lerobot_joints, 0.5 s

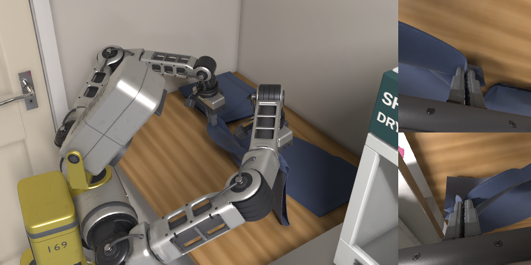R joints 119 15 -97 71 -70 93 -135, 513 -51 1070, 17 4 -99, -18 98 1, 4. L joints 121 51 -113 94 -79 85 -130, 497 284 976, 17 3 -99, -18 98 0, 4. Torso joints 321. Base. Camera -84 -891 1900, 33 73 -60, 91 -41 1
{"right_j1.pos": 119.4, "right_j2.pos": 15.5, "right_j3.pos": -97.2, "right_j4.pos": 70.8, "right_j5.pos": -70.2, "right_j6.pos": 92.8, "right_j7.pos": -135.2, "right_grip.pos": 3, "left_j1.pos": 120.7, "left_j2.pos": 51.3, "left_j3.pos": -112.5, "left_j4.pos": 93.7, "left_j5.pos": -78.8, "left_j6.pos": 84.7, "left_j7.pos": -130.4, "left_grip.pos": 4, "t1.pos": 321.1, "forward.pos": 0.0, "left.pos": 0.0, "turn_left.pos": 0.0}

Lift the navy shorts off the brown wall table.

{"right_j1.pos": 120.1, "right_j2.pos": 20.4, "right_j3.pos": -97.6, "right_j4.pos": 75.1, "right_j5.pos": -70.6, "right_j6.pos": 93.3, "right_j7.pos": -132.8, "right_grip.pos": 0, "left_j1.pos": 118.6, "left_j2.pos": 46.2, "left_j3.pos": -110.9, "left_j4.pos": 90.6, "left_j5.pos": -78.1, "left_j6.pos": 83.5, "left_j7.pos": -131.9, "left_grip.pos": 0, "t1.pos": 321.1, "forward.pos": 0.0, "left.pos": 0.0, "turn_left.pos": 3.9}
